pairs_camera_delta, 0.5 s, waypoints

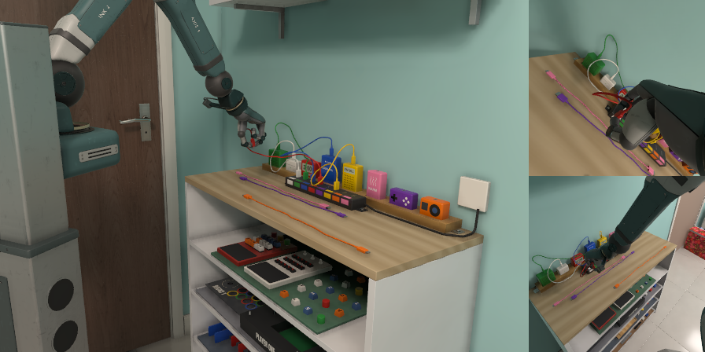R -32 -85 1376, 6 95 29, 78 -23 59, 1, tips 18 35 107, 19 57 109, 7 45 62. Base. Camera 376, 1 -97 -24

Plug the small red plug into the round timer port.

position x=+7 y=+10 z=-18 rotation rx=-0.3 ry=+1.7 rz=+0.4 grip=-1 thumb thumb_x=+2 thumb_y=+8 thumb_z=-4 index index_x=+2 index_y=-8 index_z=-5 middle middle_x=+0 middle_y=+0 middle_z=-1 | base forward=+0 left=+0 turn_left=+0.0
